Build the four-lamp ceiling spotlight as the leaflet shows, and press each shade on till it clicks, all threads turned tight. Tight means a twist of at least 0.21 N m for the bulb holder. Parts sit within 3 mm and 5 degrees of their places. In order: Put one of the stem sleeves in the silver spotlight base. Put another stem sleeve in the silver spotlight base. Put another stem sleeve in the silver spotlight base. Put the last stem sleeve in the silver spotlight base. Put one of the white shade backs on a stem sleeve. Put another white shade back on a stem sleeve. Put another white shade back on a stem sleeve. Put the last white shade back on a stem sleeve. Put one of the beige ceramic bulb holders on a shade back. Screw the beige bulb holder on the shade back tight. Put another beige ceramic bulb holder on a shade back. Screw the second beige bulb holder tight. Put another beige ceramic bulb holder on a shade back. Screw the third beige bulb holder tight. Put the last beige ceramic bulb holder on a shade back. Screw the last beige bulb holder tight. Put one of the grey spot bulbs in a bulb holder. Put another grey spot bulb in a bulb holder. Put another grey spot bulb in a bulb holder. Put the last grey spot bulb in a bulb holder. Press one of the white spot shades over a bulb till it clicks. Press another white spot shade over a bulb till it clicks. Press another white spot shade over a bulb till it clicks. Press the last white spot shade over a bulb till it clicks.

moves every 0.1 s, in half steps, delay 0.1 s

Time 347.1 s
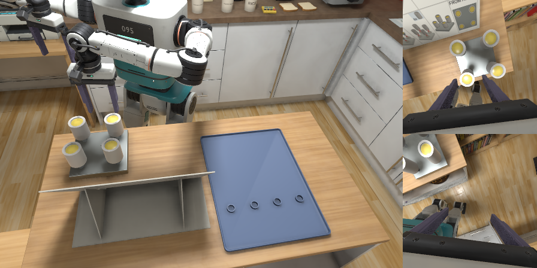C549 R368656480500600500406500535128e314616524 L423662416500600500400500495075e496611410

L489490480
L497498495500500500500
hold
hold
hold
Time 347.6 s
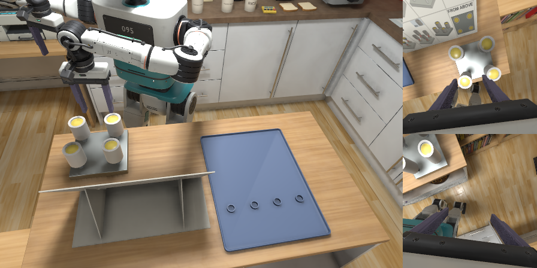C549 R368656480500600500406500535128e314616524 L422661413500600500400500496075e495610410

hold
hold
hold
hold
hold
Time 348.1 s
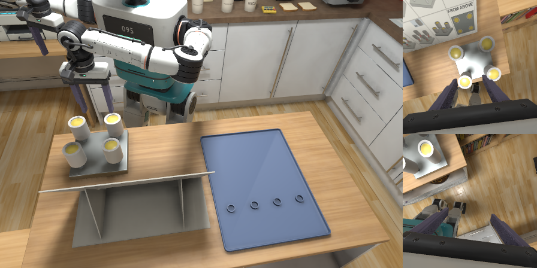C549 R368656480500600500406500535128e314616524 L422661413500600500400500496075e495610410

hold
hold
hold
hold
hold
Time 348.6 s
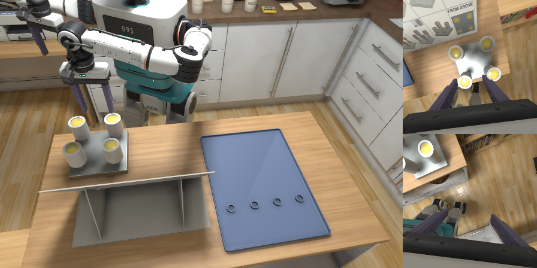C549 R368656480500600500406500535128e314616524 L422661413500600500400500496075e495610410

done
